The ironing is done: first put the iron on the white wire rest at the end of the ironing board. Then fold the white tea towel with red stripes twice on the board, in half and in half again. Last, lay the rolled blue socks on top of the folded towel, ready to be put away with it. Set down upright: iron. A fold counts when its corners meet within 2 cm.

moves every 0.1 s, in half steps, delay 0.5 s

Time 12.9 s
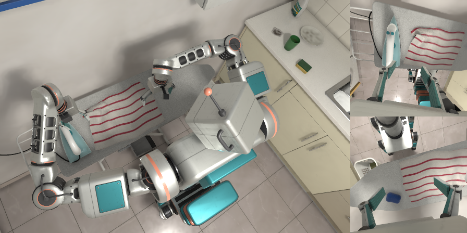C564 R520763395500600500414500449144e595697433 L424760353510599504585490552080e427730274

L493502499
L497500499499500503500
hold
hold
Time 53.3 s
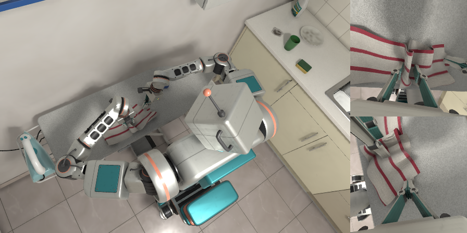C564 R506811406473595484448499585000e603742445 L485809378514599510582483555033e431763303

R536506526
R531506520
R521504514
R514502509
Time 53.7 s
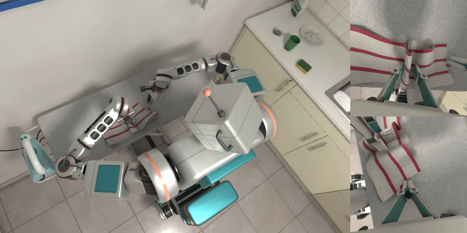C564 R511811409473595484448500585000e608742447 L485809378514599510582483555033e431763303

R507492505
R504480503
R492464502
R480456501
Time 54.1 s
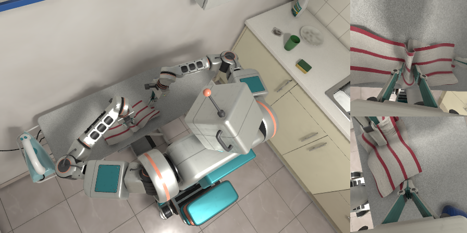C564 R515811412473595484448500585000e613742449 L485809378514599510582483555033e431763303

R461460503
R443470503
R437482502
R442490501
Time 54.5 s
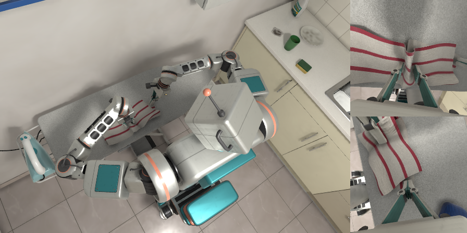C564 R516807413474595484448500585000e613740449 L485809378514599509582483555034e431763303

R462496500
hold
hold
hold
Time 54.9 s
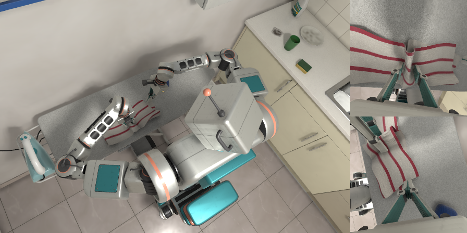C564 R507803413474595484448500585000e607737447 L485809378514599509582483555033e431763303

hold
R489516508
R478530514
R474542516
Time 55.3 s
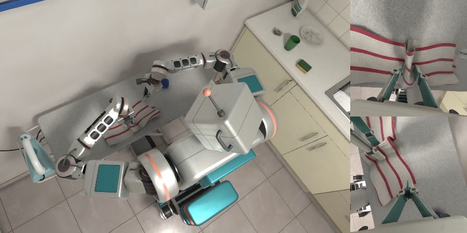C564 R504802413474595484448500585000e602737445 L485809378514599509582483555034e431763303

R478544514
R487538509
R494530506
R501518502
